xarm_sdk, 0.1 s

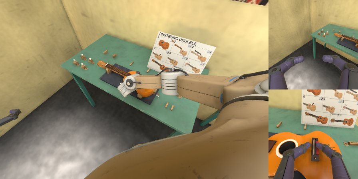R 500 -335 82, 39 -76 -52, -87 -49 6, 14, tips 0 -15 146, 0 15 147. L 472 324 287, 85 -23 -47, -26 -96 0, 47, tips 0 32 130, 0 -31 131. Base. Head -28 54. Camera 79 -33 686, 51 -28 -81, -47 -88 0
right.set_servo_cartesian([500.2, -335.3, 81.7, 172.9, -58.5, -54.2])
right.set_gripper_position(92)
right.move_thumb(0.0, -15.3, 146.1)
right.move_index(0.0, 14.9, 146.7)
left.set_servo_cartesian([472.0, 323.8, 287.3, 179.9, -61.6, -15.1])
left.set_gripper_position(317)
left.move_thumb(0.0, 32.1, 130.1)
left.move_index(0.0, -31.5, 130.7)
base.move(0.0, 0.0, 0.0)
head.move(-28.1, 54.2)

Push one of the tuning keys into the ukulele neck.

right.set_servo_cartesian([499.2, -333.5, 91.8, 172.9, -58.5, -54.3])
right.set_gripper_position(90)
right.move_thumb(0.0, -15.2, 146.0)
right.move_index(0.0, 14.7, 146.7)
left.set_servo_cartesian([472.1, 323.7, 287.3, 180.0, -61.6, -15.2])
left.set_gripper_position(319)
left.move_thumb(0.0, 32.7, 131.0)
left.move_index(0.0, -31.8, 130.6)
